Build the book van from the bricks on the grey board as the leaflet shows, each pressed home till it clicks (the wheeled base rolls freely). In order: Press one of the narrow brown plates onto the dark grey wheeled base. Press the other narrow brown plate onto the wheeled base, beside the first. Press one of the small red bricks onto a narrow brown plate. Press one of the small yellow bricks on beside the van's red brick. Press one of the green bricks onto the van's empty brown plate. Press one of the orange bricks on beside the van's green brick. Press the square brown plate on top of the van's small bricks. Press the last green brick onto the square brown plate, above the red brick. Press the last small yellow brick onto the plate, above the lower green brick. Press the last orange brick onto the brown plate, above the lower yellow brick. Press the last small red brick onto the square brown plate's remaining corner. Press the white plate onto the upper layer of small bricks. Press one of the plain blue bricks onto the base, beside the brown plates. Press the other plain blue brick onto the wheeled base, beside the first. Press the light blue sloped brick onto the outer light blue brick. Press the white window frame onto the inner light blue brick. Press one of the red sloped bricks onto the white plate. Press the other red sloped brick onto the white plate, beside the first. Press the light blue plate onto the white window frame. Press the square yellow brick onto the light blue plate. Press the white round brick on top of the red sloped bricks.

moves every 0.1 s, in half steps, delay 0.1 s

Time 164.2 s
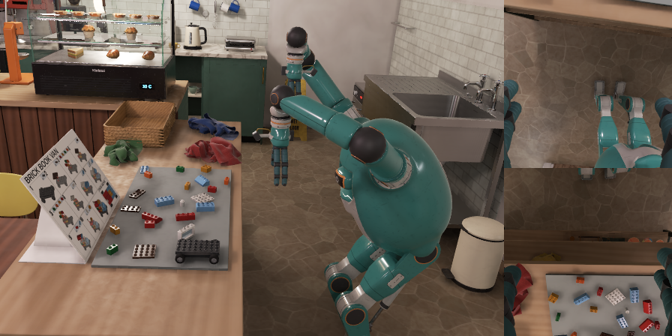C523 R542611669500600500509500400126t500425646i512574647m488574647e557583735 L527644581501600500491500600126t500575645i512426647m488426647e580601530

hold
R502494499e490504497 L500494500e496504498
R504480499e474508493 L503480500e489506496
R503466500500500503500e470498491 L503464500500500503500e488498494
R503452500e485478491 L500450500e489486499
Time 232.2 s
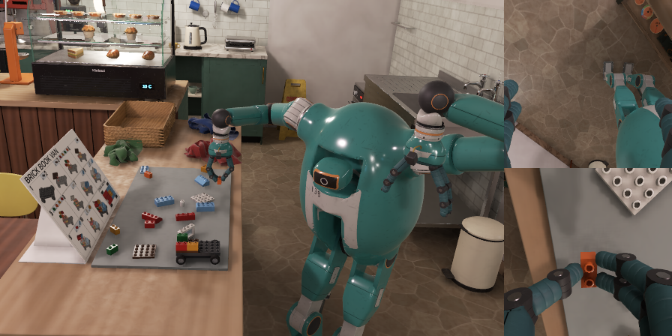C523 R476685653500600500400500492010t500487645i512515646m488514646e522636711 L601617489500600501428500569126t500575645i512426647m488426647e671584486

R465484388499452498500
R468486385500448500500
R475488390498448501500
R481490401497450500500
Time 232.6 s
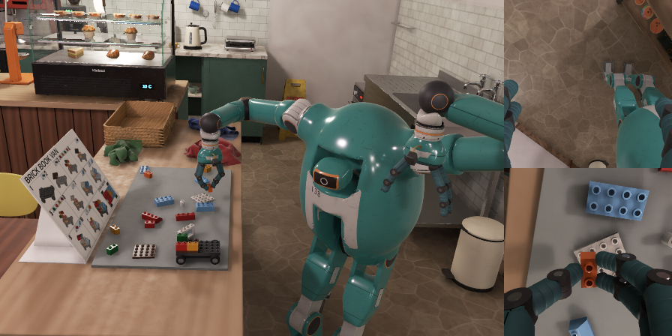C523 R469681628500600501411500455010t500487645i512515646m488514646e495626698 L601617489500600501428500569126t500575645i512426647m488426647e671584486

R484492411497452500500e424432430 Le499500498
R487492421498460501500
R490492432498466501500e453482440
R492496435497468500500e460520445
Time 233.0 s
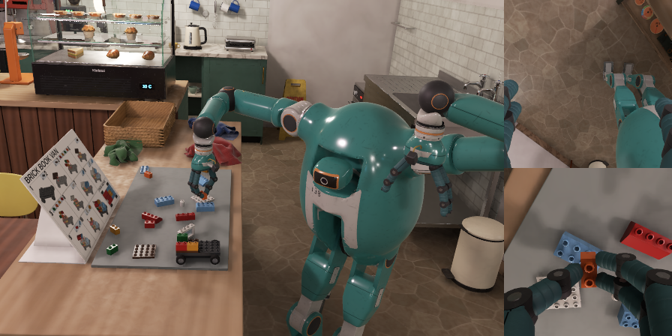C523 R465680611500600501429500430010t500487645i512515646m488514646e481616683 L601617489500600501428500569126t500575645i512426647m488426647e671584486

R491494431497464500500
R492492412499456498500
R493490394498450501500
R497490383498448501500
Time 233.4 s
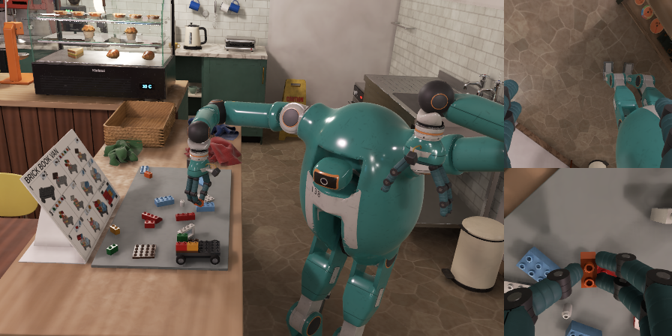C523 R464678592501600500455500411010t500487645i512515646m488514646e472629665 L601617489500600500428500569126t500575645i512426647m488426647e671584486

R499488379498448501500e465522378
R503488378500452503500e472504377
R506490381500458503500e480490384
R508494394498468501500e490490396
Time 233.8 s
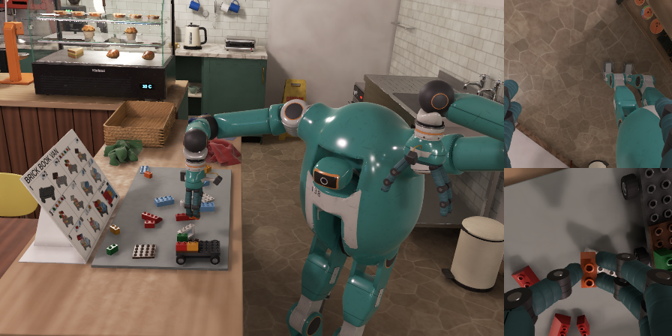C523 R464676569500600501487501401010t500487645i512515646m488514646e466632645 L601617489500600500428500569126t500575645i512426647m488426647e671584486

R508492413498478501500e497496416
R507494438498486501500
R505498461498492501500
R502496480
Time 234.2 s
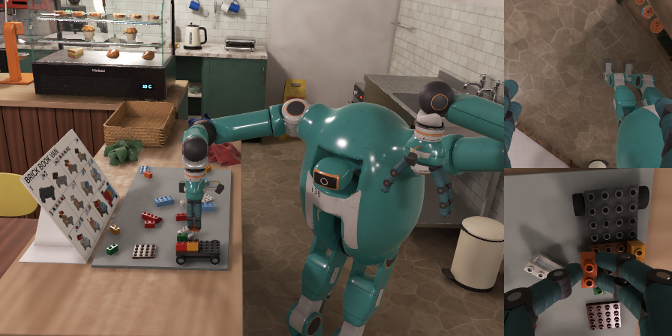C523 R466675550500600501503501400010t500487645i512515646m488514646e465631623 L601617489500600501428500569126t500575645i512426647m488426647e671584486

hold
hold
hold
hold
R498516501495490497500
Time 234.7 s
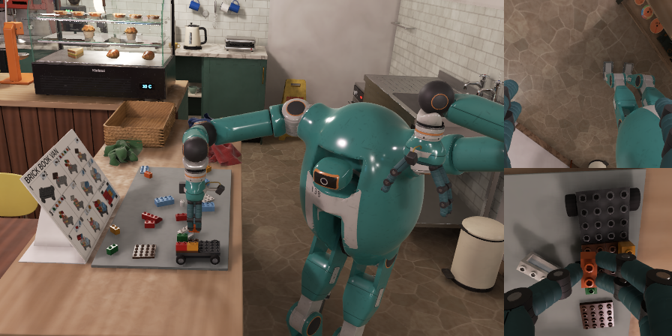C523 R466675550500600500503500400010t500487645i512515646m488514646e465631623 L601617489500600501428500569126t500575645i512426647m488426647e671584486

R496530501489482496500
R494530502492486496500
R496522501
R499514498
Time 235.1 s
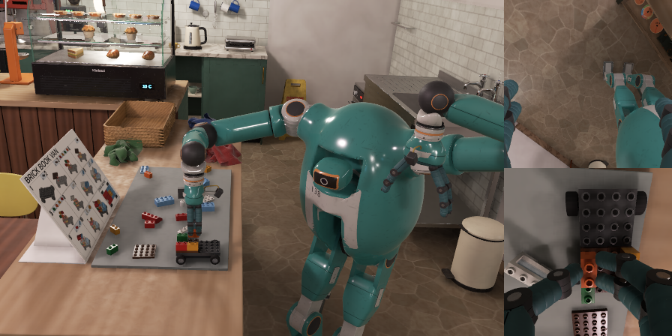C523 R465680550503600495512495401010t500487645i512515646m488514646e466634626 L601617489500600501428500569126t500575645i512426647m488426647e671584486

R500510500
R500506500
R500506500
R500508500
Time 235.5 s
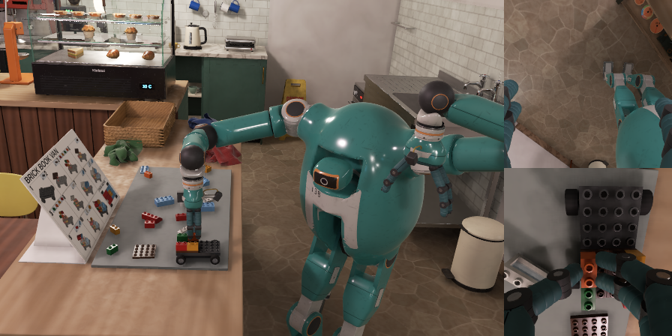C523 R465682550502600495512495401010t500487645i512515646m488514646e466635626 L601617489500600501428500569126t500575645i512426647m488426647e671584486

R500512500
R500514500
R500512500
hold
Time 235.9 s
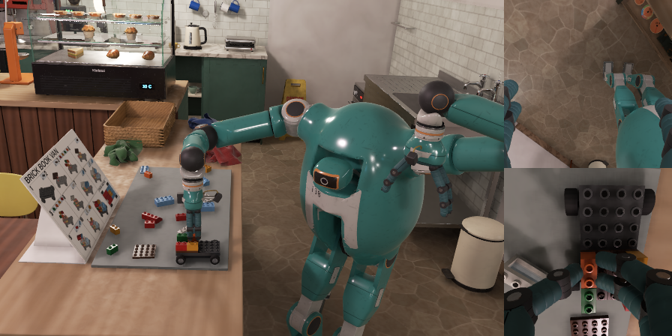C523 R465683550502600495512495401010t500487645i512515646m488513646e466636626 L601617489500600501428500569126t500575645i512426647m488426647e671584486

R502512499500500500500t500517493i500485494
hold
hold
R500510500t500516493i500486495m500486495
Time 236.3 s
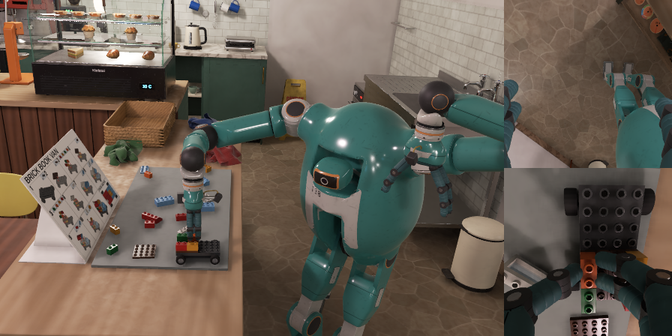C523 R465683550502600495512495401010t500487645i512514646m488513646e466636627 L601617489500600501428500569126t500575645i512426647m488426647e671584486

R500506500t500508497i500493498m500493498
R500500500t500499500i500500501m500500501
R500496500t500498500i500501500m500501500
R500492500t500498500i500503500m500503500
R500476500t500497499i500504499m500504499
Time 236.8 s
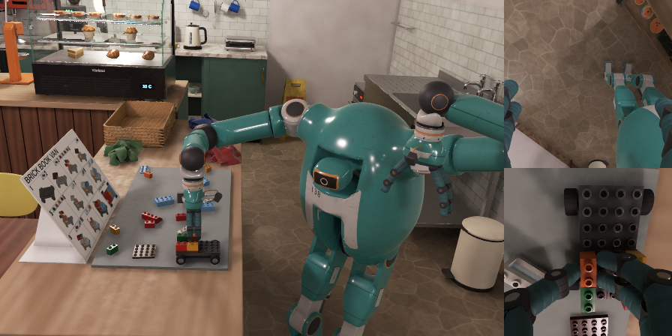C523 R465683550502600495512495401015t500484645i512516646m488515647e466635626 L601617489500600501428500569126t500575645i512426647m488426647e671584486

R500462500t500491500i500509500m500509500
R500470500t500489500i500509500m500510500
R500486500
hold
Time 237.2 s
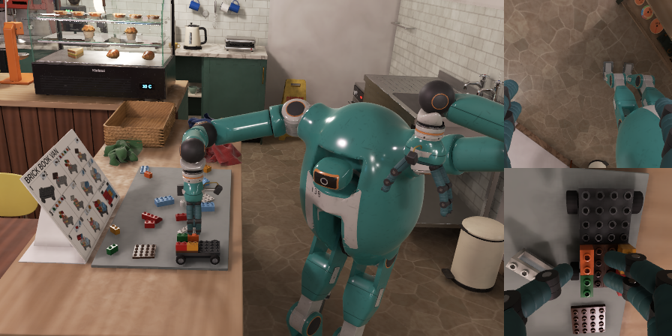C523 R465676550502600495512495401034t500474645i512525646m488525646e465633626 L601617489500600501428500569126t500575645i512426647m488426647e671584486

Rm500502500
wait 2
Rt500497501i500503501m500503501
Rt500486504i500514503m500514503
Rt500472505i500528504m500526504
Rt500461500i500540500m500538500
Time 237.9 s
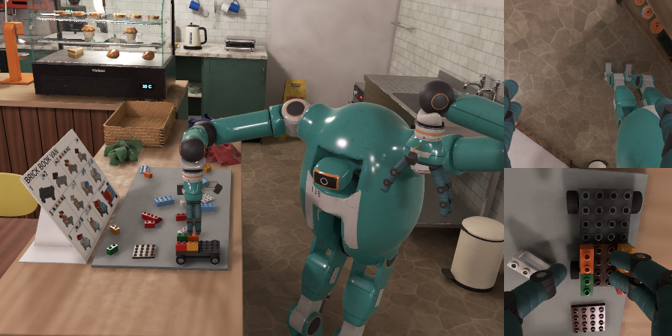C523 R465676550502600495512495401054t500464648i512535649m488535649e465632626 L601617489500600501428500569126t500575645i512426647m488426647e671584486

Rt500468497i500530498m500534497
Rt500481496i500520496
Rt500491497
hold
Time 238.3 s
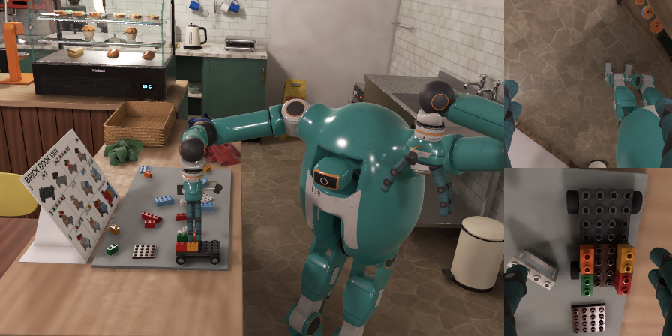C523 R465676550502600495512495401126t500428647i512571648m488572648e465632626 L601617489500600501428500569126t500575645i512426647m488426647e671584486

hold
R486492498t500511500i500492500m500492500
R466488496t500513500i500488500m500489500
R443496492503500500500t500511499i500489499m500490499
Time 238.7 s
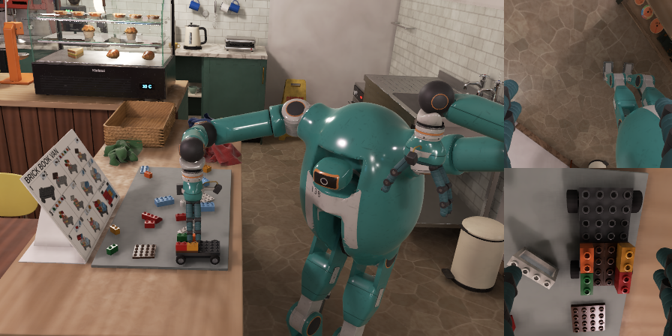C523 R463675550502600495512495401119t500432646i512568647m488568648e465631625 L601617489500600501428500569126t500575645i512426647m488426647e671584486

R423512489504502502500t500507499i500490499m500491499
R408524486505502503500t500506500i500489500m500490500
R400532487504502505500t500505500i500488500m500489500
R409532488504500505500t500506500i500488499m500489500
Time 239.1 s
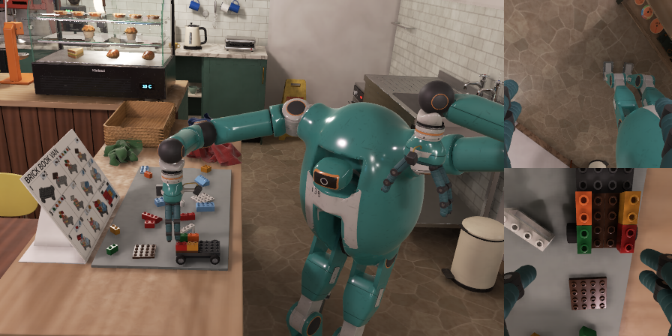C523 R445678547502600498511498401095t500442645i512554647m488555647e466630618 L601617489500600501428500569126t500575645i512426647m488426647e671584486

R425528488504500505500t500507500i500488495m500489498
R447520491t500508500i500488489m500489493
R465514494t500508500i500494493m500488488
R482506499t500508496i500496493m500495493
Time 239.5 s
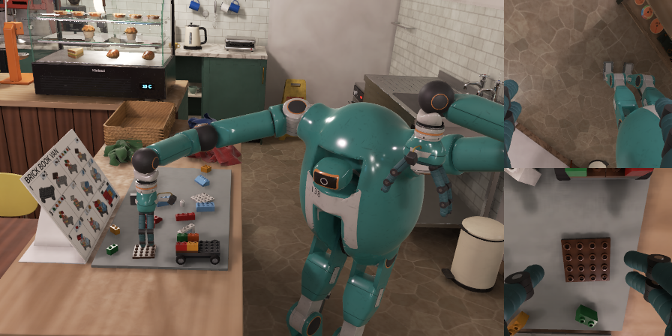C523 R431684546501600500511500401071t500451646i512537639m488540642e468630609 L601617489500600501428500569126t500575645i512426647m488426647e671584486

Rt500509492m500497494
Rt500508490
hold
R500502500t500503495
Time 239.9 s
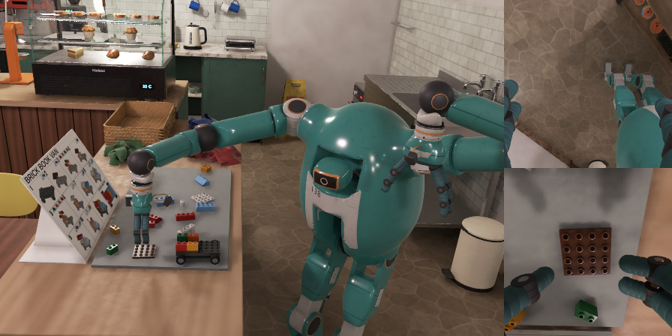C523 R430684545500600500511500401056t500462637i512535635m488535635e468630609 L601617489500600501428500569126t500575645i512426647m488426647e671584486

R500520500500502500500t500501502i500498499m500498499
R501544502500504500500t500497503i500499500m500500501
R504552502t500501498i500501500m500501500
R501546502i500501500m500501500
